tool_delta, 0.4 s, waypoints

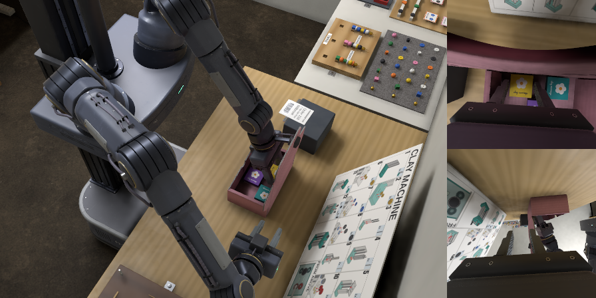R 110 1001 450, 41 42 81, -89 0 45, 34. L 148 1096 668, 30 94 -15, -46 0 -89, 54. Base. Camera 1896, 0 83 56, 100 0 0

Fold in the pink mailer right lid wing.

R484501528499500499500 L496500510500500499500 B501501500
